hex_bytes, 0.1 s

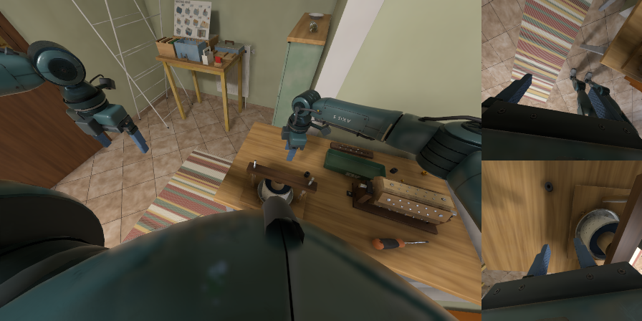R 186 466 407, 0 100 -1, -8 -1 -100, 46. L -327 327 313, 0 100 0, 98 0 -19, 110. Base. Camera 629, 0 79 62, 100 0 0

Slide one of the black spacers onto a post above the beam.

8E58148B87F87FF68E9BD800800800800800800000800800800
